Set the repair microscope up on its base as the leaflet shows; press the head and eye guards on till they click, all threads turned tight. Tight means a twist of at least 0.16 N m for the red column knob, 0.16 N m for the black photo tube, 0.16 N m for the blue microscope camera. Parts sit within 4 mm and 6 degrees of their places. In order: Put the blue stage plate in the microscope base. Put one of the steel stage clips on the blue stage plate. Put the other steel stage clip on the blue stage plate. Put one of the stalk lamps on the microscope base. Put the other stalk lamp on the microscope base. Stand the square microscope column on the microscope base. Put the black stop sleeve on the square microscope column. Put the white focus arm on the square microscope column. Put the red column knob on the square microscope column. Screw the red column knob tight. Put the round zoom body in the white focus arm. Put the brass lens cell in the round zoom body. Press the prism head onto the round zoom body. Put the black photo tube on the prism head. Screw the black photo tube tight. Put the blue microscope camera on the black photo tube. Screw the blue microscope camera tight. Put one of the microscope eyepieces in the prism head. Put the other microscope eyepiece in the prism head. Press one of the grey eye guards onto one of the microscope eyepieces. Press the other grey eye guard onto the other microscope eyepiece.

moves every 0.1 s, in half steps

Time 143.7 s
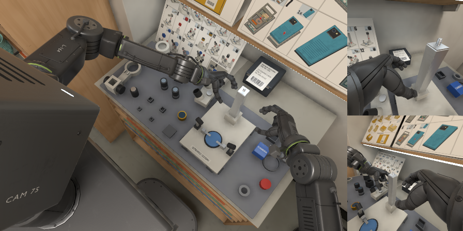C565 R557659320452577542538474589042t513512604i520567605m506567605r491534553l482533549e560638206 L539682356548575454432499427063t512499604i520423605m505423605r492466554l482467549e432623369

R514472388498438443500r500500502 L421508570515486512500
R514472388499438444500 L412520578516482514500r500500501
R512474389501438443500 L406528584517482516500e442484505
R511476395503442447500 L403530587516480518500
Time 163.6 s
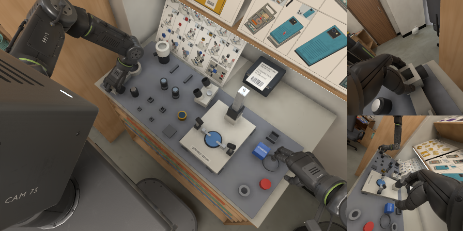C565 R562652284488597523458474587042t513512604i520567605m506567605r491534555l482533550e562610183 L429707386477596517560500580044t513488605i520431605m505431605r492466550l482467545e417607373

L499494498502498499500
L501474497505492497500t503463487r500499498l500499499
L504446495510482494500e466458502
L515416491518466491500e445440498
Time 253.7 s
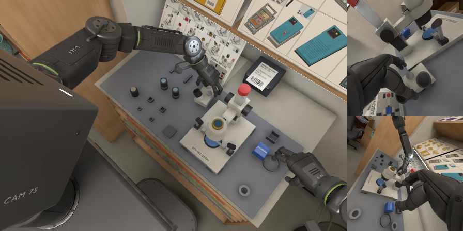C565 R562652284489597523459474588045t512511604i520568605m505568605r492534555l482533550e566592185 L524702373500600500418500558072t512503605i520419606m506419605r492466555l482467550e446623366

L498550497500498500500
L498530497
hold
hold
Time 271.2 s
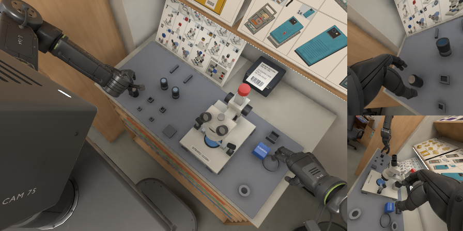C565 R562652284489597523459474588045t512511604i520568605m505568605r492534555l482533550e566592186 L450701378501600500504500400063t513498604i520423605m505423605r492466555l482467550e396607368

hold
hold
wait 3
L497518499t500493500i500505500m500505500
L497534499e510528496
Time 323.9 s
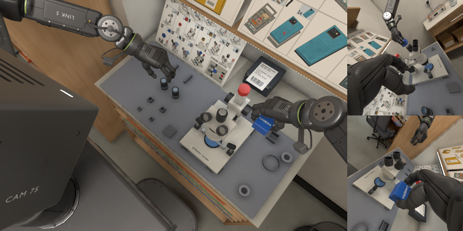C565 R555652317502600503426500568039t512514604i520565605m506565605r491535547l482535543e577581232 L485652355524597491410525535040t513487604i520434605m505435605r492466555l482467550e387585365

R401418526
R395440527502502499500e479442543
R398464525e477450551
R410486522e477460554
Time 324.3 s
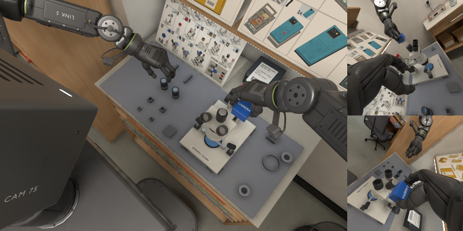C565 R538640322504600504427500568039t512514604i520565605m506565605r491536547l482535542e573570239 L485652355524597491410525535040t513487604i520434605m505435605r492466555l482467550e387585365

R431504517e481476549
R455518511e488492538
R476522503e494502525
hold
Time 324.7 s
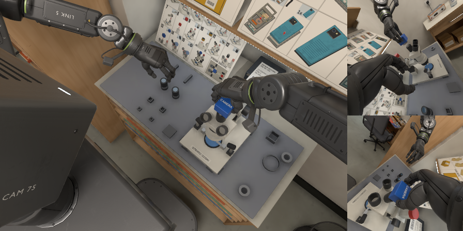C565 R529642325503600504427500568039t512514604i520565605m506565605r491536547l482535542e571567246 L485652355524597491410526535040t513487604i520434605m505435605r492466555l482467550e387585365

R496506498
hold
hold
hold
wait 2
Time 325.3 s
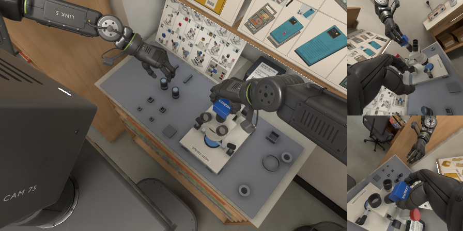C565 R528643325503600504427500568039t512514604i520565605m506565605r491536547l482535542e571567247 L485652355524597491410526535040t513487604i520434605m505435605r492466555l482467550e387585365

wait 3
R501498494
hold
Rt503521496m499489498r500501500
hold
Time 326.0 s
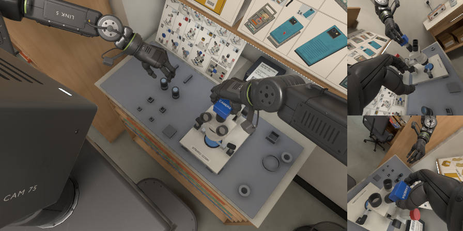C565 R529643324503600504427500568039t512514604i520565605m506565605r491536547l482535542e571567246 L485652355524597491410526535040t513487604i520434605m505435605r492466555l482467550e387585365

hold
hold
hold
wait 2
R499500498501498497500
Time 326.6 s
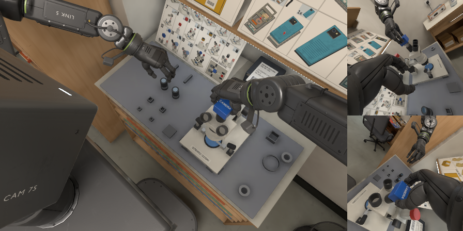C565 R529643324503600504427500568039t514514605i520565605m505565605r492536547l482535542e571567246 L485652355524597491410526535040t513487604i520434605m505435605r492466555l482467550e387585365

R497502499501494497500
R497504499t501522495i500489499
R497506499
R499506498
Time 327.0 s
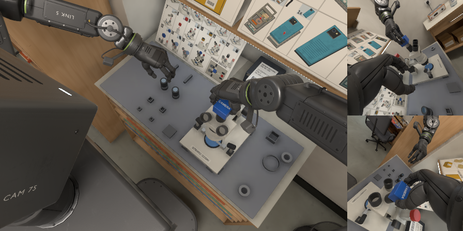C565 R528644325504600504425500566039t513514605i520565606m505565605r492536547l482535542e571568247 L485652355524597491410526535040t513487604i520434605m505435605r492466555l482467550e387585365

R498506497
R500506496
R500506496
R501508497
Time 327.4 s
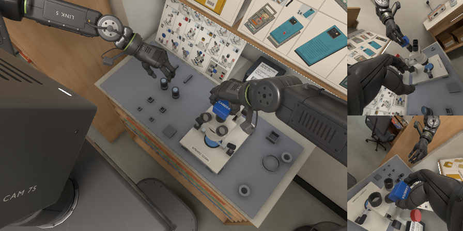C565 R528645325504600504425500567039t513514605i520565606m505565605r492536547l482535542e571569247 L485652355524597491410526535040t513487604i520434605m505435605r492466555l482467550e387585365

R501510497
hold
hold
L501498497500498500500
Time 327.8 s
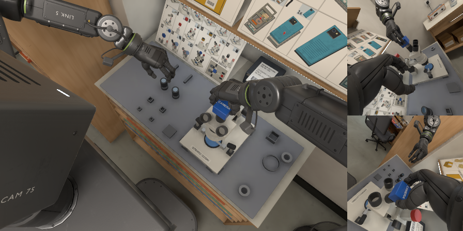C565 R528645325504600504425500567039t513514604i520565606m505565605r492536547l482535542e571569248 L484652355524597491410526535040t513487604i520434605m505435605r492466555l482467550e387585365

hold
hold
hold
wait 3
R500498496
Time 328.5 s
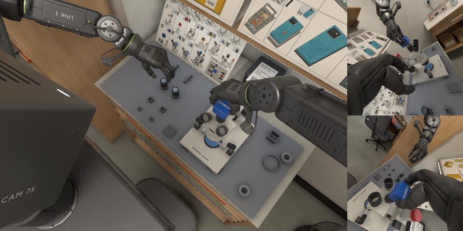C565 R528645325504600504425500567039t513514604i520565606m505565605r492536547l482535542e571569248 L484652355524597491410526534040t513488604i520434605m505435605r492466555l482467550e387585365

R500492496
hold
hold
hold
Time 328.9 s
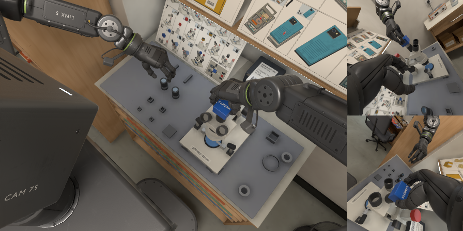C565 R528645325504600504425500566039t513514605i521565606m505565605r492536547l482535542e571569247 L485652355524597491410526534040t513487604i520434605m505435605r492466555l482467550e387585365

hold
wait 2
R501496497500502500500
R500494496499504503500
hold
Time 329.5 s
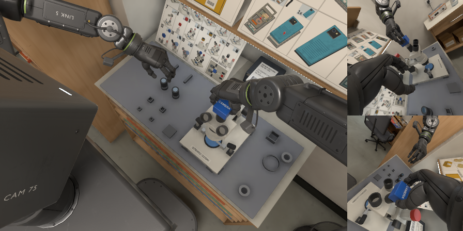C565 R528644325504600504426500567039t513514605i521565606m505565605r492536547l482535542e571568247 L485652355524597491410526534040t513487604i520434605m505435605r492466555l482467550e386585365

hold
R501502497
R501504497
R501506497
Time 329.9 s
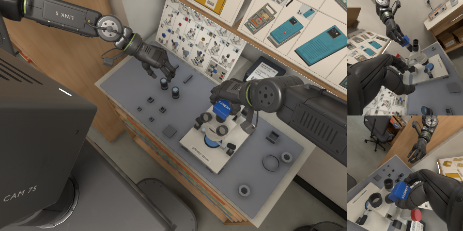C565 R528644325503600504426500568039t513514605i521565606m505565605r492536547l482535542e571569247 L485652355524597491410526534040t513487604i520434605m505435605r492466555l482467550e386585365

R499506498
R498506497
R498506497
hold
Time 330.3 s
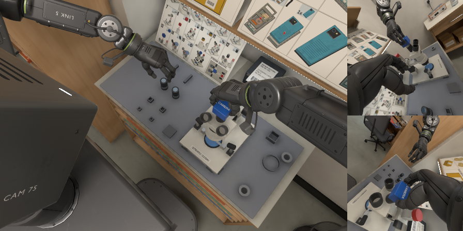C565 R528646325503600504426500568039t513514605i521565606m505565605r492536547l482535542e571569247 L485652355524597491410526534040t513487604i520434605m505435605r492466555l482467550e386585365

hold
hold
hold
hold
Re510526494
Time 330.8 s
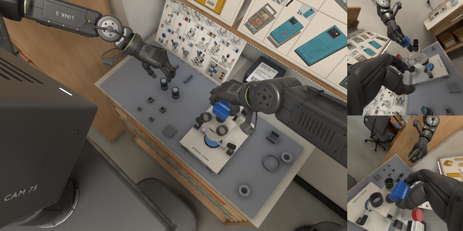C565 R528646325503600504426500568039t513514605i521565606m505565605r492536547l482535542e571569247 L485652355524597491410526534040t513487604i520434605m505435605r492466555l482467550e386585365

Re515546491
R501498497500504500500e518554487
R501500497500530500500e505512490
R501500497501558502500
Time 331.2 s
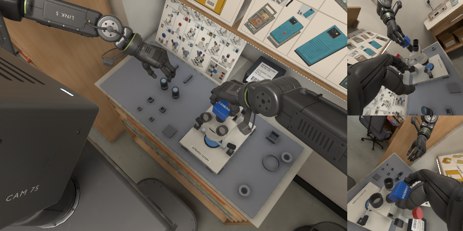C565 R528646325503600503433500574039t513514605i521565606m505565605r492536547l482535542e573575245 L485652355524597491410526534040t513487604i520434605m505435605r492466555l482467550e386585365

R499500494501578502500e492466495
R499500494502590503500e505512492
R500500496505602504500
R502498499507612503500
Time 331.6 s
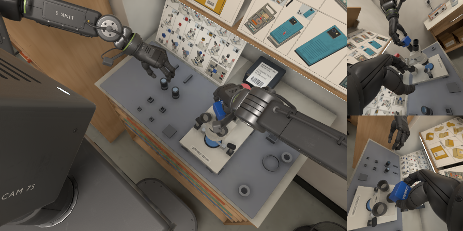C565 R528646324503600501479499598039t511514604i521565606m505566605r492536547l482535542e573574244 L484652355524597491410526534040t513487604i520434605m505435605r492466555l482467550e387585365

R502498499507620503500e495538545
R500498500507624503500e478512575
R497498499507626503500e455468598
R497498499504626502500e426428616
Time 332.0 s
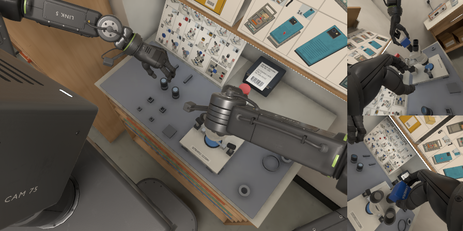C565 R528646325502600503549497587039t512514604i521565606m505566605r492536547l482535542e571577254 L485652355524597491410526534040t513487604i520434605m505435605r492466555l482467550e387585365

R498498497503624501500e398402621
R500498496502624499500e375394614
R501498494502626499500e361400602
R501498494501626502500e365424583
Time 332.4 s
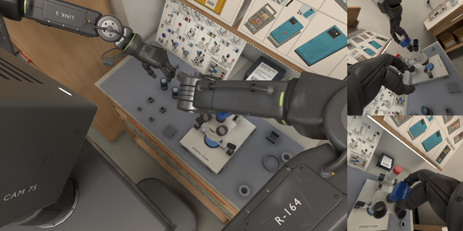C565 R528646325502600503594497533039t512514604i521565606m506566605r492536547l482535542e553560273 L484652355524597491410526534040t513487604i520434605m505435605r492466555l482467550e387585365

R502498496503622501500e399464564
R500498496501590502500
R500498496500550500500t504521495i498489498
R500498496498520501500
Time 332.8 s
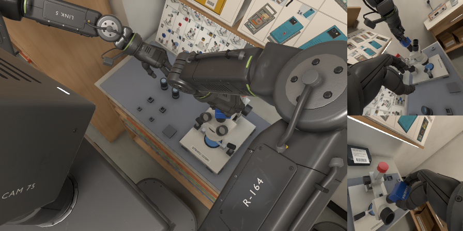C565 R528646325503600503599498487039t512514604i521565606m505565605r492536547l482535542e540556281 L484652355524597491410526534040t513487604i520434605m505435605r492466555l482467550e387585365

hold
hold
hold
Rt501512498i499494499m500494499
R500498496500496500500t500501500i500499500m500499500
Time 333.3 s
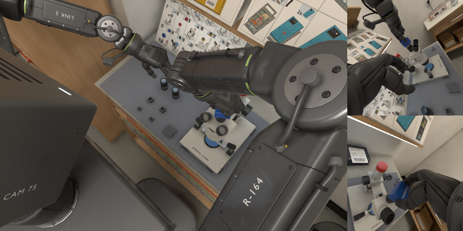C565 R528646325503600502599498485039t513514604i520565606m505565606r492536547l482535542e540556281 L485652355524597491410526534040t513487604i520434605m505435605r492466555l482467550e387585365

R500498496500488500500t500499500i500501500m500501500
R500500496500478500500t500498500i500501500m500502500
R500500496500468500500t500498500i500502500m500502500e499486491
R501498497499458498500t499498500i500502500m500503500
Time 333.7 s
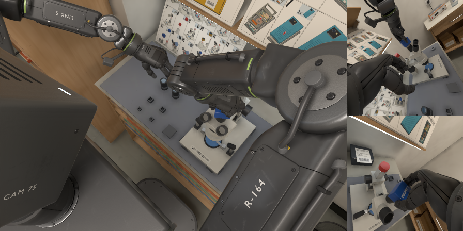C565 R528646325502600502600498496044t514511605i520568606m505567606r492536547l482535542e541555280 L485652355524597491410526534040t513487604i520434605m505435605r492466555l482467550e387585365

R499498498499448498500t499493500i500507500m500507500r500500501l500500502
R499498498499438498500t499489500i500512500m500511500r500498505l500499502
R500500496499416498500i500511499m500508499r500499503l500498505
R501500494498394497500t500495499i500505499r500498505l500499503e576512440
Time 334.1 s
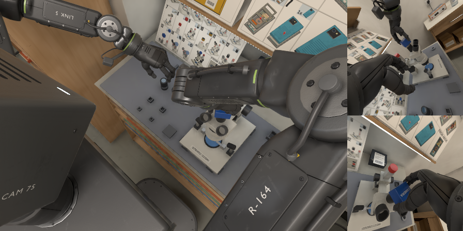C565 R528646325503600502597497525060t513503605i520577606m505576606r492535550l482534544e543552276 L484652355524597491410526534040t513488604i520434605m505435605r492466555l482467550e387585365

R500498496498378497500t500499500i500500499r500499504e604534417
R501498494498372497500i500498500r500499504l501500501
R501498495498370497500r500500502l501500501e599544397
R499498494498368497500r500500502e591550393
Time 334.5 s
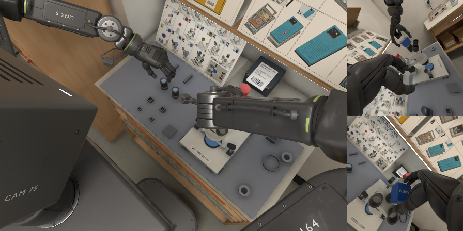C565 R528646325503600502550497587065t513501605i520578605m505578605r492534555l482533547e559557262 L485652355524597491410526534040t513487604i520434605m505435605r492466555l482467550e387585365

R499500494498368497500r500500501l500500501e578556401
R501500494499372498500l500500501e552540421
R503498498500396500500l500500501e519506458
R500496500503422501500l500500501
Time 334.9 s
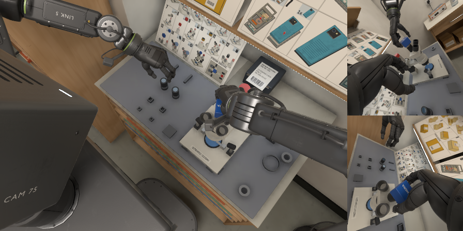C565 R528647324504600501479500598065t513501605i520578605m505578605r492534555l482533548e568563248 L485652355524597491410526534040t513487604i520434605m505435605r492466555l482467550e386585365

R501494502503440501500l500500501e467448518
R499496503502450499500e482474513
R502496503502454499500l500500501
R501498502499438498500e556612473
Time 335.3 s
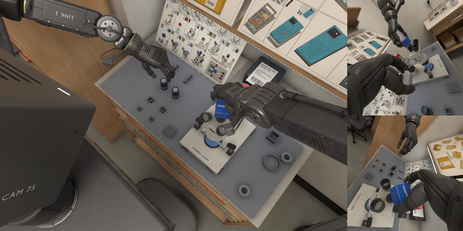C565 R528646325504600503449499586065t513501605i520578605m505578605r492534555l482533549e566559249 L484652355524597491410526534040t513487604i520434605m505435605r492466555l482467550e387585365

R502500496497412499500
R505498492497388499500
R502498492497374499500
R497496495498392501500
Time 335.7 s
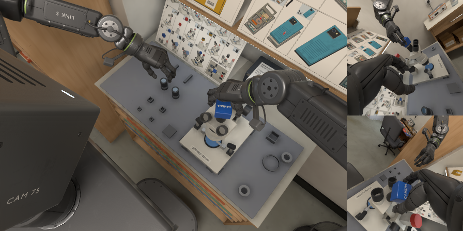C565 R529646324504600503410503544065t513501605i520578605m505578605r492534555l482533550e574581249 L485652355524597491410525534040t513487604i520434605m505435605r492466555l482467550e387585365

R493496497499430503500e491534539
hold
hold
hold
